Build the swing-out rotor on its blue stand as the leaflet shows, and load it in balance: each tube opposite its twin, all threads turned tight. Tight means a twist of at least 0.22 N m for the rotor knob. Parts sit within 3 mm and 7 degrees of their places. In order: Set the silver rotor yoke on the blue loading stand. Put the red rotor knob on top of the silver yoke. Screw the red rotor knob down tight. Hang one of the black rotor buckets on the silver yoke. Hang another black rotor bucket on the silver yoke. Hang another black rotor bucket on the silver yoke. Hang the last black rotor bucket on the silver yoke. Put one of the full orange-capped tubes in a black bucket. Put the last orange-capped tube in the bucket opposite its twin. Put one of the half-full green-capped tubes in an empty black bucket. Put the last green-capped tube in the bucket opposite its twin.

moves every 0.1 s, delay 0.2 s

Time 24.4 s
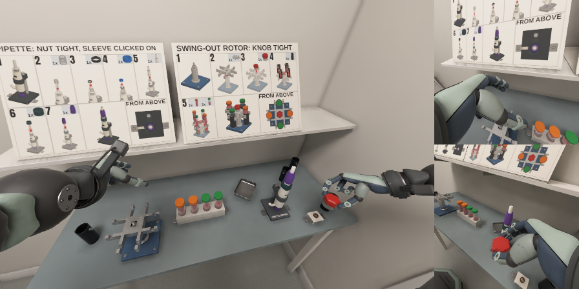C535 R580594313442578478464500593030t513517605i520560605m505560606r492536547e583521266 L445570313537577552582500442072t512503605i520419605m505419605r492466556e400524235 E488535

Ri500495499 B500502500
B498508500
B496517500
B494527499
B493536499
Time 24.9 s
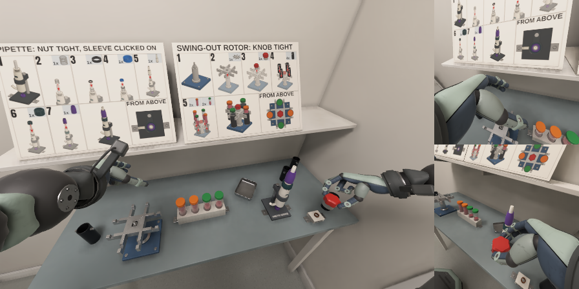C535 R580594313442578478464500593030t513517605i520560605m505560605r492537547e582521265 L445570313537577552582500442072t512503605i520419605m505419605r492466556e399524235 E488535

R496498498 B491543499
B489549499
B488555499
B487559499
B486563499
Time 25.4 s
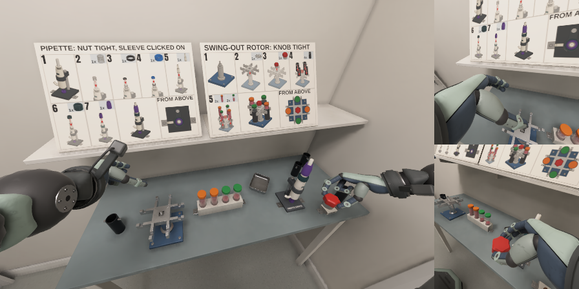C535 R579594313442579478464500593030t513517605i520560605m505560605r492537547e582520266 L444571313537577552582500442072t512503605i520419605m505419605r492466556e399524235 E488535

B486566498
B486565498
B486566499
B486564499
B487560499
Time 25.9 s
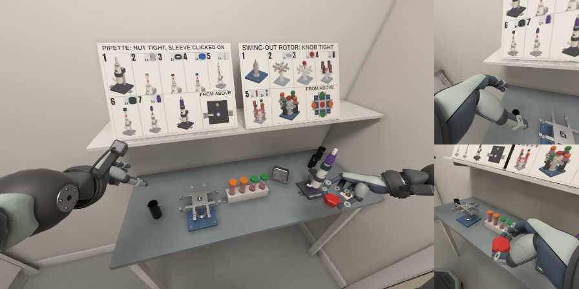C535 R580594313442579478464500593030t513517605i520560605m505560605r492537547e586521268 L445571313537577552582500442072t512503605i520419605m505419605r492466556e403524237 E488535

B488555499
B489550499
B491544499
B493537499
B494529499
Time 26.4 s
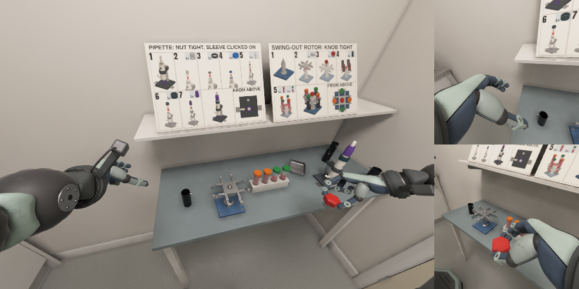C535 R580594313442579478464500593030t513517605i520560605m505560605r492537547e584521266 L445571313537577552582500442072t512503605i520419605m505419605r492466556e400524236 E488535

B495520499
B497510500
hold
hold
hold
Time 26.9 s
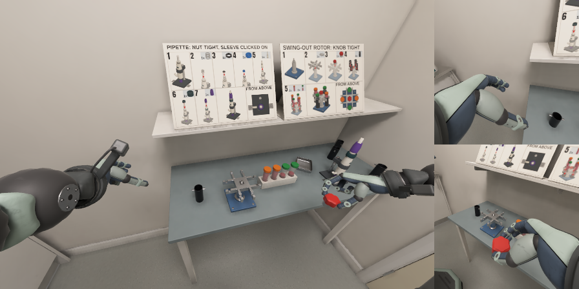C535 R580593313443579478464500593030t513517605i520560605m505560605r492537547e584521267 L445571313537577552582500442072t512503605i520419605m505419605r492466556e401524236 E488535

hold
hold
hold
hold
hold
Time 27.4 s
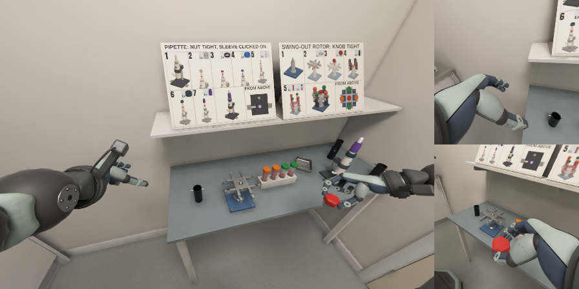C535 R580594313442579478464500593030t513517605i520560605m505560605r492537547e583521266 L445571313537577552582500442072t512503605i520419605m505419605r492466556e400524235 E488535

hold
R499500500
R496502503
R493505507500499500500e501502503
R490508511500498499500e503503503
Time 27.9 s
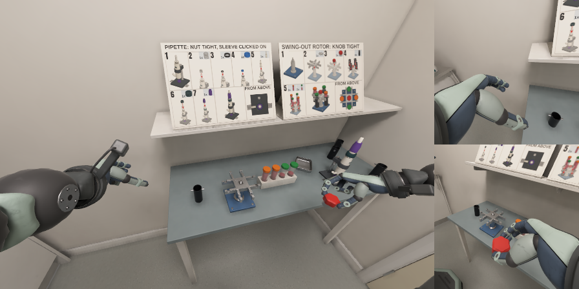C535 R580594313442578478464500593030t513517605i520560605m505560605r492537547e583521266 L445570313537577552582500442072t512503605i520419605m505419605r492466556e400524235 E488535

R487511515501497499500e503504506
R483514518501497499500e504506508
R479515521500497499500e505507509
R476515523500496499500t501513497i498494499e506507509
R472514524501496499500t501514497i498493499m500494499e507508510
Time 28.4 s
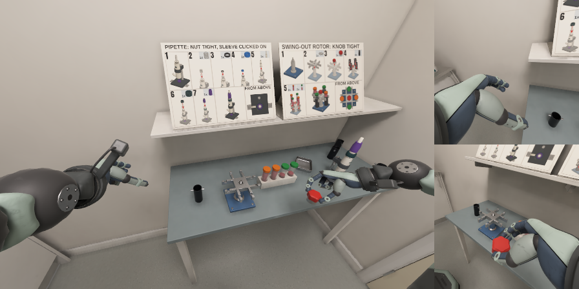C535 R573600322444579475460501592030t513517605i520560605m505560605r492537547e584523269 L445570313537577552582500442072t512503605i520419605m505419605r492466556e400524235 E488535

R469513523501496499500t501515496i499492498m500493498e506509510
R466511522501496499500e506510509
R464507522501497499500t500514497e507510509
R464503520501497499500e507510509
R465500517501497499500t501516496e507511508
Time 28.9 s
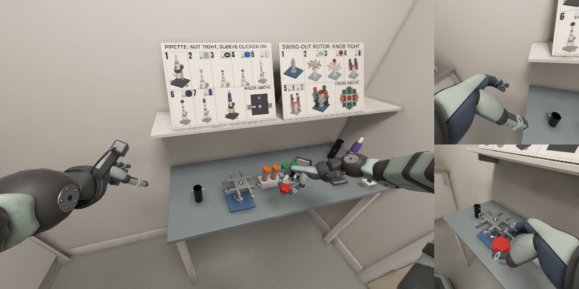C535 R556608335448580471452501588029t513518604i520560605m505560605r492537547e588528274 L445571313537577552582500442072t512503605i520419605m505419605r492466556e400524235 E488535

R466497515501498499500e506511508
R468493514501498499500e506510508
R470490512e505510507
R474489509501499499500e504509506
R478487507e504508506
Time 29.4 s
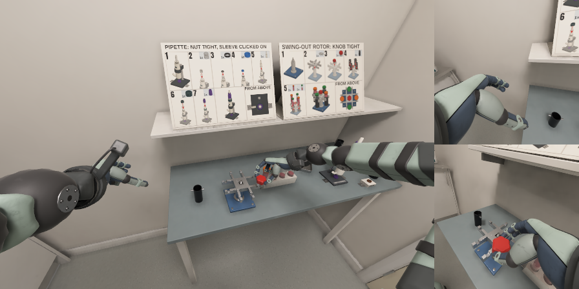C535 R538607345451582469448501585029t513518604i520560605m505560605r492537547e592534279 L445571313537577552582500442072t512503605i520419605m505419605r492466556e400524235 E488535

R481486505e503507505
R485487503e502506505
R488489502500500499500e502505504
R491491502e501504504
R494493501e501503502
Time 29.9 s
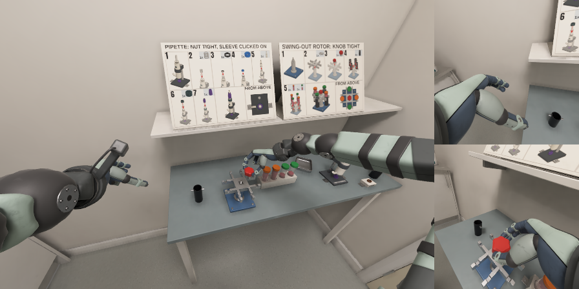C535 R527600348452582469447501585029t513518604i520560605m505560605r492537547e594538281 L445570313537577552582500442072t512503605i520419605m505419605r492466556e400524235 E488535

hold
R499498499
hold
hold
hold
R498507502
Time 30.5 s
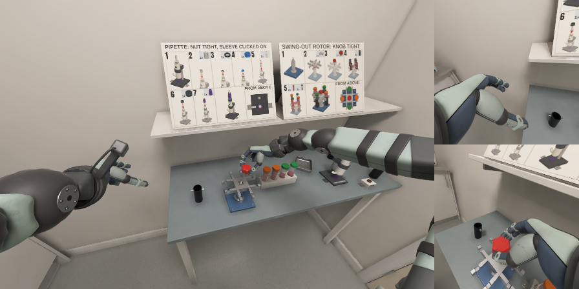C535 R525598349453583469447501585029t513518604i520560605m505560605r492537547e594539282 L445570313537577552582500442072t512503605i520419605m505419605r492466556e400524235 E488535

R497515505
R497519507
R497520507
R497520506
R497520505
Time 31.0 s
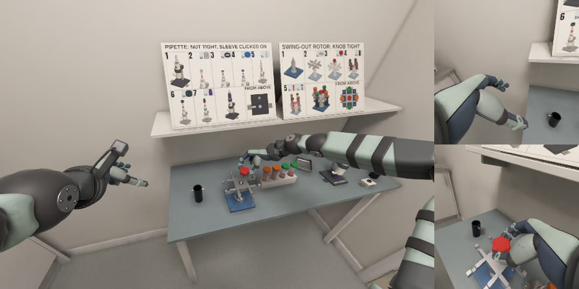C535 R524605352453583469447502585029t513518604i520560605m505560605r492537547e593541286 L445570313537577552582500442072t512503605i520419605m505419605r492466556e400524235 E488535

R498519503
R499518501
R500512500
R500506499t502513497i499493498m500494498
Rt501511498i499494499m500495499
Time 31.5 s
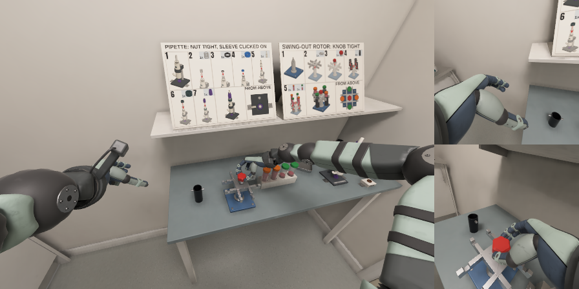C535 R523615354453583469447502585029t513518604i520560605m505560605r492537547e591545292 L445570313537577552582500442072t512503605i520419605m505419605r492466556e400524235 E488535

hold
Rt502512498
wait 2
Rt501506499i500497499m500497499
Rt499500500i500499500m500499500
Rt500499500i500501500m500501500
hold
Rt500499500i500501500m500501500
R499500499t500499500i500501500m500501500
Rt500496500i500504500m500505500
hold
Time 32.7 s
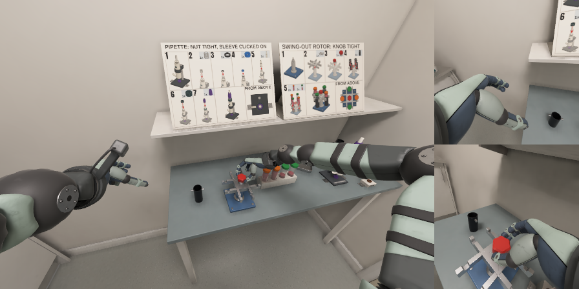C535 R523617354453583469447502585034t512515604i520562605m505562606r492537547e591546292 L445570313537577552582500442072t512503605i520419605m505419605r492466556e400524235 E488535

R500499499t500498500r500499502
Rr500498505
R500499499502497498500t500498500i500503500m500502500r500498506
R498498499504491496500t500497500i500504500m500503500r500499505
R497498499505486494500r500499503
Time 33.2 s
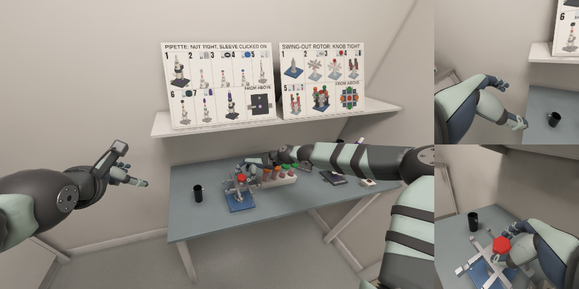C535 R523617354453583469447501585041t512512604i520566605m505567606r492535550e591546292 L445570313537577552582500442072t512503605i520419605m505419605r492466556e400524235 E488535

R497499498505485493500r500500502
R498499499506485494500
R498499499507485494500r500500501
R498499498507485494500
R498498498507485495500
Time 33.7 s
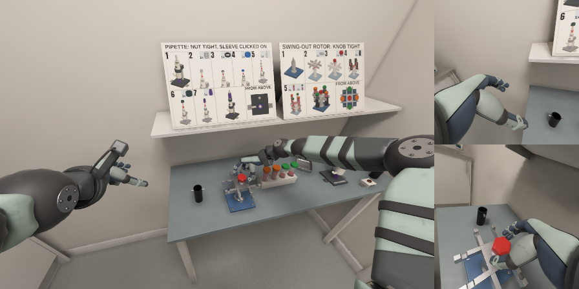C535 R523617354471590468427501568047t512510604i520569605m505569606r492534555e584543295 L445571313537577552582500442072t512503605i520419605m505419605r492466556e400524235 E488535

R498499497507485496500
R499499498507485496500
R499499498508485496500
R499499497508485496500
R499498497508485497500
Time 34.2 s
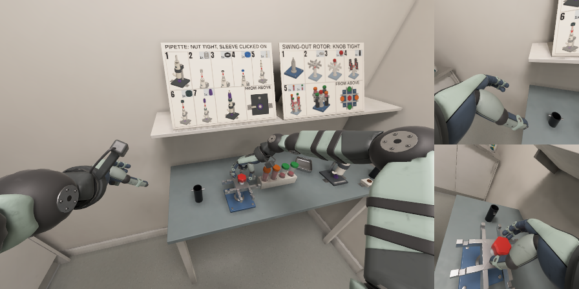C535 R523617354487596474412500547047t512509604i520569605m505569606r492534555e577541297 L445570313537577552582500442072t512503605i520419605m505419605r492466556e400524235 E488535

R499499498508485498500
R499499498508485498500
R499499497508485498500
R499499497509486499500
R500500497509485500500
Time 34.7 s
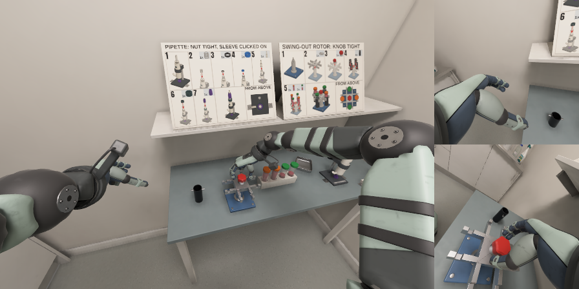C535 R522616354499599489401501516047t512509604i520569605m505569606r492534555e572538298 L445570313537577552582500442072t512503605i520419605m505419605r492466556e400524235 E488535

R500499497506488500500
R500499498503495500500
hold
hold
Rt500501500i500499500m500499500
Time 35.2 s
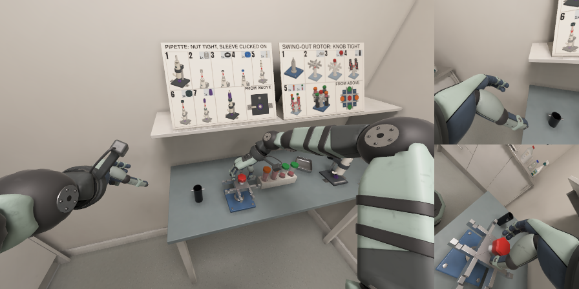C535 R522616353500600501400500498047t512509604i520569605m505569606r492534555e570537298 L445570313537577552582500442072t512503605i520419605m505419605r492466556e400524235 E488535

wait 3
R501499500t500503500i500497500m500497500
R502499500t501506500m500497499
Rt500501500i500499500m500499500
R501499499t500502500i500497500m500497500
Rt500504500i500495500m500495500
R500499500500503500500m500495500
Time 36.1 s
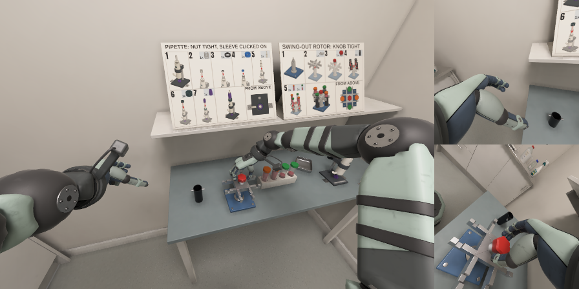C535 R523616354500600500400500498040t513514605i520566605m505566605r492534555e570537298 L445570313537577552582500442072t512503605i520419605m505419605r492466556e400524235 E488535

R500499500500523500500t500504500i500495500m500495500
R500499500500544500500t500506499m500497499e511484480
R500499499500552500500t501518495i499492498m500492497r500500498
R500499499501555500500t503528490i498486496m499488495
R500499500501554499500t504526491r500500497
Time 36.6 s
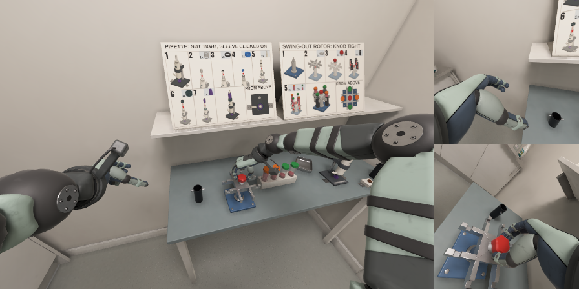C535 R523616354500600500405500532031t512517605i520561606m505561605r492534555e573533293 L445571312537577552582500442072t512503605i520419605m505419605r492466556e400524234 E488535

R500499500500555500500t505525492i499485496m500487496
R500499501500554500500t504517496i499489498m500491498r500500498
R500499501500554500500t503514497i499492499m500494499r500500498
R500499500501554500500t503513497i499493499m500495499r500500498
R501500500500554500500t502509498i499495499m500497499
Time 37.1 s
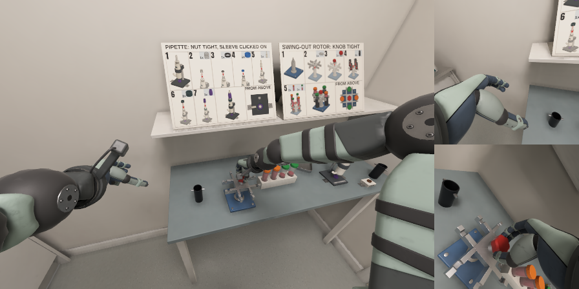C535 R524617354500600500470500595028t512519604i520560605m505559605r492534552e559523287 L445570313537577552582500442072t512503605i520419605m505419605r492466556e400524235 E488535

R501500500500555500500t501504500i500499500m500499500r500500501
R501500500500552499500t500501500i500501500m500501500
R500500499500533500500t500501500
Rt501501500i500502500m500501500
Rt502500500i500502500m500501500
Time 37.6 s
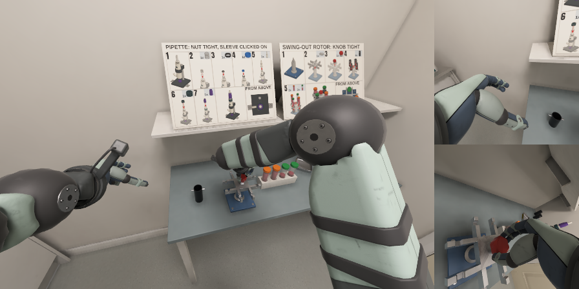C535 R524616355500600500573499569031t511516605i520560606m505559605r492534551e531527290 L445571313537577552582500442072t512503605i520419605m505419605r492466556e400524235 E488535

R502500499500500500500t502498500i500504500m500503500
Rt502494500i500506500m500507500r500500501
Rt501494499r500500503
Rt501497500
R500500499500493500500t500501500m500501500r500500502
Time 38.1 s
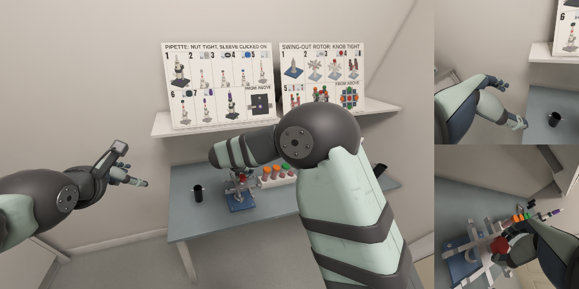C535 R524616354500600501579499562038t512513605i520565606m505564605r492534552e529528290 L445570313537577552582500442072t512503605i520419605m505419605r492466556e400524235 E488535

R500499499500473500500r500500501
R500498499499454500500r500500501
R500499499499447501500
R500499499500446501500e558494497
R500499499500445501500
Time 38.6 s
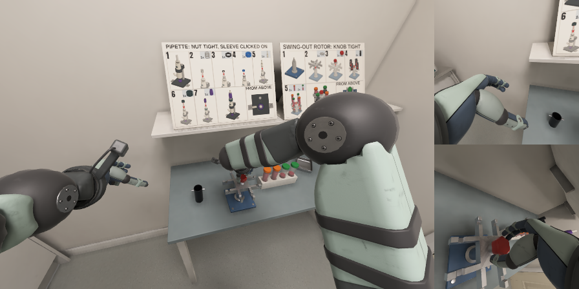C535 R524616354501600500549500587043t513511605i520567606m505567605r492534555e537524287 L445571313537577552582500442072t512503605i520419605m505419605r492466556e400524235 E488535

R501499500500446501500
R501499500500446500500
R501499499501446500500i500499500
R500500498501445500500t500507499i499496499m500497499
R500500498500446500500t500502500i500498500m500498500
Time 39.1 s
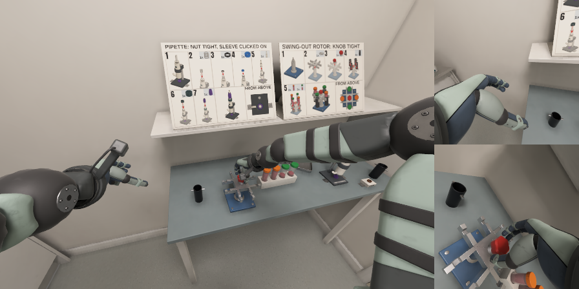C535 R523616354500600500450501587043t513512605i520567606m505567605r492534555e567525287 L445570313537577552582500442072t512503605i520419605m505419605r492466556e400524235 E488535

R500500498500446500500t500504500i500495500m500495500
R501500498500453500500t500503500
R500500498500473500500t500506500
R500499498500498500500t501517496i499492498m500493498r500500498
R499498498500526500500t502526492i499487497m500488496
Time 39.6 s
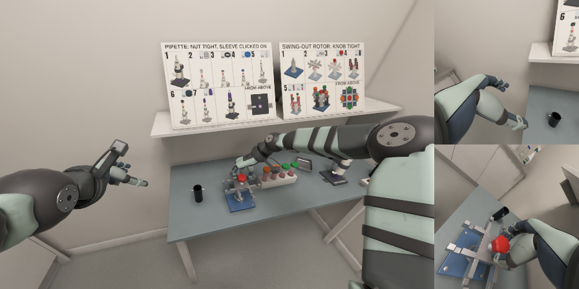C535 R523616354500600501400500506033t513516604i520562605m505563605r492534555e571536296 L445570313537577552582500442072t512503605i520419605m505419605r492466556e400524235 E488535

R499498499500546500500t502524492i499489497m500489496r500500497
R499498499500554500500t503521494m499490497
R499498500500555500500t503516496i498492498m499493498r500500498e493481484
R499498500500554500500t502510498i499495499m500495499r500500498
R499499500501554499500t502508499i499496500m500497500r500500498
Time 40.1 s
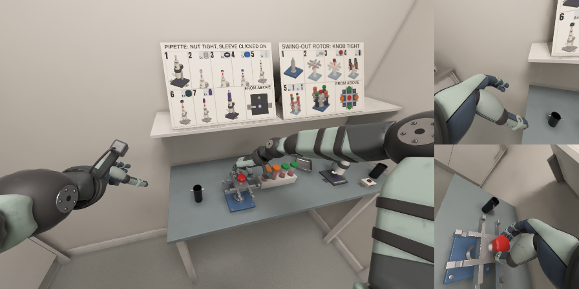C535 R523617354500600500411500545028t512520604i521560605m506561605r492534553e572530290 L445570312537577552582500442072t512503605i520419605m505419605r492466556e400524235 E488535

R499499500501554499500t502506499i499498500m500498500r500500498
R499499500500554500500t502505499m500499500r500501498
R499499500500554500500t502504500i500499500r500501499
R500499500500555500500t501503500m500499500
R500500499500555500500t500501500i500499500m500499500r500499501
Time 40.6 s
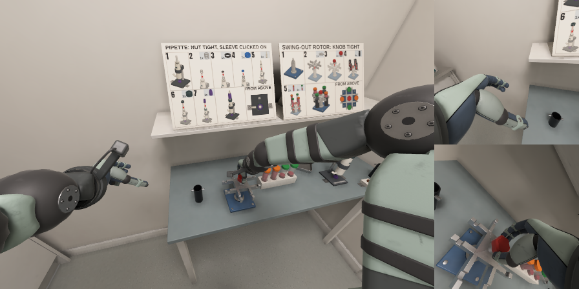C535 R523617354500600500493500600030t512518605i520561605m505561605r492534550e552522287 L445571313537577552582500442072t512503605i520419605m505419605r492466556e400524235 E488535

R500500499500542499500t500501500i500501500m500501500
R500500499500499500500t501500500
R501500499500463500500i500502500m500501500
R503499498500449501500t500499500m500501500
R502499499500445501500t500496500i500504500m500504500e559494497
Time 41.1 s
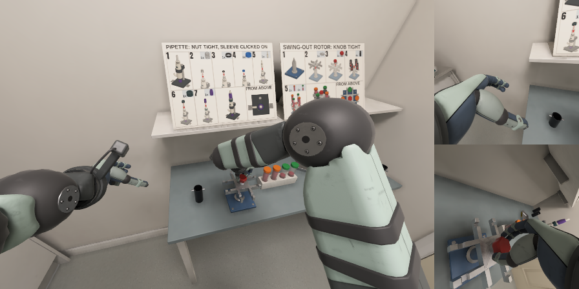C535 R524616354500600500565499576033t512516605i520561605m505562605r492534550e534526288 L445571313537577552582500442072t512503605i520419605m505419605r492466556e401524234 E488535

R501500500500445500500t500494499i500505500m500505500r500500502
R500500500500446500500t500496500m500503500r500500504
R500500499500446500500t500498500r500500504
R501499499500445500500t500502500i500499500m500499500r500500503
R501499498500445500500r500500502
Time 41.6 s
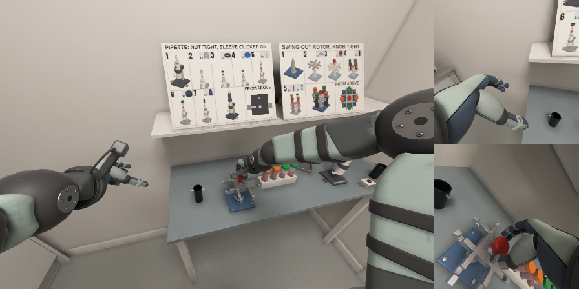C535 R523617354500600500470500595043t512511605i520567605m505567606r492534552e562523287 L445571313537577552582500442072t512503605i520419605m505419605r492466556e400524235 E488535

R500500498500445500500t500503500i500498500m500497500
R500500499500447500500t500505500i500495500m500495500
R501500498500454500500t500505500i500495500
R500500497500473500500t500505499i499497499m500498499
R500499498500497500500t501515497i499493499m500493498r500500498
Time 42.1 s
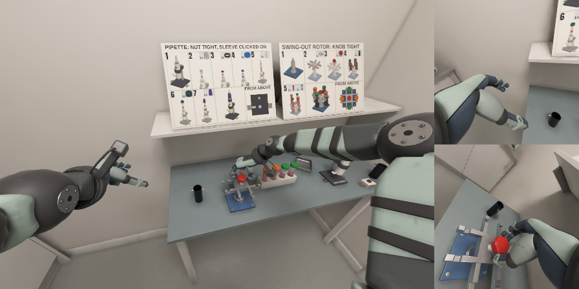C535 R523617354500600500402500522037t512514605i520565605m505564606r492534555e572534295 L445571313537577552582500442072t512503605i520419605m505419605r492466556e400524235 E488535

R500498499500526500500t501518495i499491498m500491497
R499498499500547500500t502519495i499491498m500491497r500500497e510485480
R499498499500554500500t502516496i499492498m500492498
R499498500500555500500t502513497i499494499m500494498r500500498
R499499500500554500500t502510498i499496499m500496499r500500498
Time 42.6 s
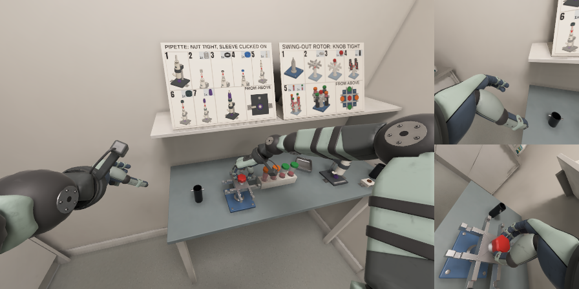C535 R523617354500600500407500536029t512519604i520560605m505560605r492534553e573533293 L445570312537577552582500442072t512503605i520419605m505419605r492466556e400524235 E488535

R499499500501554499500t502507499i499497500m500497500r500500498
R499498500501554499500t501505499i500498500m500498500r500500498
R499499500500553500500t501504500i500499500m500499500r500501498
R499499500500554500500t501503500r500501499
R500499500500555499500t501502500i499500500
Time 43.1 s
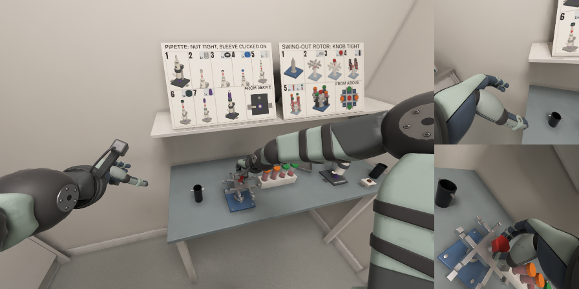C535 R523616354500600500484500599030t512518604i520561605m505561605r492534550e558523287 L445570313537577552582500442072t512503605i520419605m505419605r492466556e400524235 E488535

R500500499500555499500t501501500i499500500m500499500r500499501
R499500499501542500500t501501500i500501500m500501500
R499500499500500500500t501500500
R501501499499463500500i501502500m500501500
R503500498499448501500t500499500m500501500
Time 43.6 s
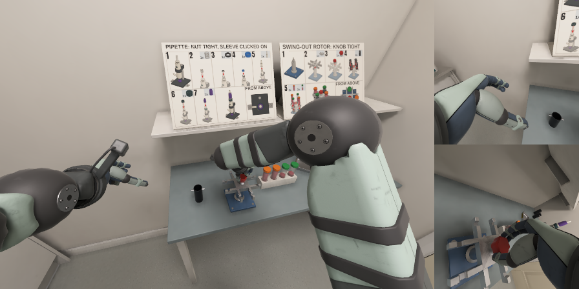C535 R524616355500600501567499574032t511516605i519561605m505561605r492534549e531527290 L445570313537577552582500442072t512503605i520419605m505419605r492466556e400524235 E488535

R502499498500445501500t500496499i500504500m500504500
R501499500500446501500t500495500i500504500m500505500r500500502
R500500500500446500500t500496500r500500504e560510504
R500500500500445500500r500500504
R501500499500446500500t500502500i500499500m500499500r500500503
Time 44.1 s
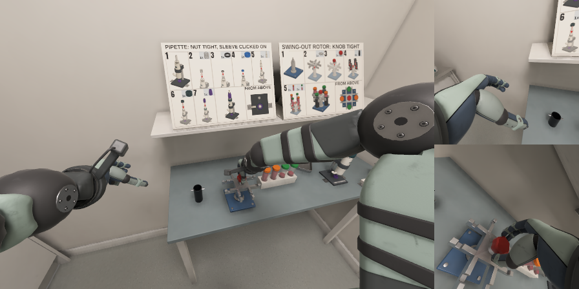C535 R523616355500600500490500599040t512513604i520565605m505566606r492533550e555522287 L445570313537577552582500442072t512503605i520419605m505419605r492466556e400524235 E488535

R501499498500445500500r500500502
R500499498500445500500t500503500i500498500m500497500
R500500498500446501500t500505500i500495500m500495500
R500500498500453501500t500502500i500499500m500499500
R500500498500473500500t501511498i499495499m500495498r500501499
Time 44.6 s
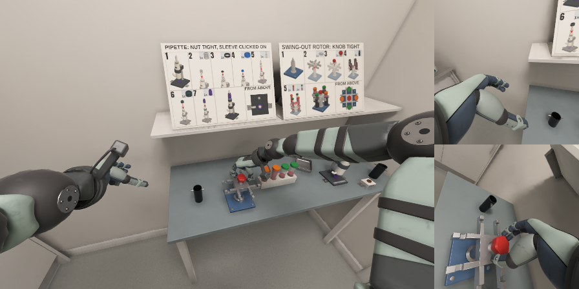C535 R523617354501600500409501542039t512513605i520565605m505566606r492533555e573532292 L445571313537577552582500442072t512503605i520419605m505419605r492466556e400524235 E488535

R500499498500498500500t500501500i500498500m500498500r500500501
R499498498500526500500t500505499i500497500m500497499r500500501
R499498499500547500500t501515497i499493499m500494499r500500499
R500499499500554500500t504523494i499490498m500490497r500500497
R499499499500554499500t504519495i499492498m500492498e492482483
